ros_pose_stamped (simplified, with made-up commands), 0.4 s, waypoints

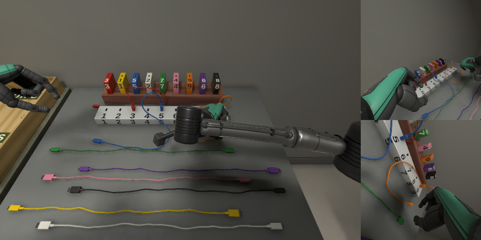R 444 -117 91, 2 -60 -80, 100 1 1, 12, tips 15 28 124, 15 66 126, 6 43 74, -10 40 66, -21 39 59. L 419 310 239, 3 -58 -81, -91 31 -26, 12, tips 15 -28 124, 15 -66 125, 6 -44 75, -10 -40 66, -21 -39 60. Base. Head 0 44. Camera 124 0 519, 65 0 -76, 0 -100 0
right_pose: {position: {x: 0.4439, y: -0.1171, z: 0.0911}, orientation: {x: 0.670, y: 0.673, z: -0.217, w: 0.228}}
right_gripper: {position: 0.0118}
right_thumb: {thumb_x: 0.0152, thumb_y: 0.0277, thumb_z: 0.1244}
right_index: {index_x: 0.0150, index_y: 0.0659, index_z: 0.1257}
right_middle: {middle_x: 0.0064, middle_y: 0.0430, middle_z: 0.0736}
right_ring: {ring_x: -0.0100, ring_y: 0.0403, ring_z: 0.0658}
right_little: {little_x: -0.0215, little_y: 0.0390, little_z: 0.0592}
left_pose: {position: {x: 0.4188, y: 0.3099, z: 0.2392}, orientation: {x: 0.523, y: -0.796, z: 0.264, w: 0.153}}
left_gripper: {position: 0.0122}
left_thumb: {thumb_x: 0.0151, thumb_y: -0.0276, thumb_z: 0.1243}
left_index: {index_x: 0.0154, index_y: -0.0660, index_z: 0.1254}
left_middle: {middle_x: 0.0063, middle_y: -0.0435, middle_z: 0.0745}
left_ring: {ring_x: -0.0096, ring_y: -0.0401, ring_z: 0.0663}
left_little: {little_x: -0.0212, little_y: -0.0394, little_z: 0.0599}
base: {forward: 0.0000, left: 0.0000, turn_left: 0.000}
head: {pan: 0.002, tilt: 0.767}

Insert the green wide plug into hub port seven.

right_pose: {position: {x: 0.4245, y: -0.1628, z: 0.0426}, orientation: {x: 0.637, y: 0.643, z: -0.304, w: 0.299}}
right_thumb: {thumb_x: 0.0151, thumb_y: 0.0272, thumb_z: 0.1244}
right_index: {index_x: 0.0146, index_y: 0.0661, index_z: 0.1254}
right_middle: {middle_x: 0.0063, middle_y: 0.0432, middle_z: 0.0732}
right_ring: {ring_x: -0.0101, ring_y: 0.0403, ring_z: 0.0659}
right_little: {little_x: -0.0209, little_y: 0.0390, little_z: 0.0591}
left_pose: {position: {x: 0.4190, y: 0.3100, z: 0.2390}, orientation: {x: 0.523, y: -0.796, z: 0.264, w: 0.153}}
left_gripper: {position: 0.0124}
left_thumb: {thumb_x: 0.0151, thumb_y: -0.0278, thumb_z: 0.1244}
left_index: {index_x: 0.0153, index_y: -0.0659, index_z: 0.1254}
left_middle: {middle_x: 0.0063, middle_y: -0.0435, middle_z: 0.0739}
left_ring: {ring_x: -0.0096, ring_y: -0.0401, ring_z: 0.0658}
left_little: {little_x: -0.0210, little_y: -0.0395, little_z: 0.0600}
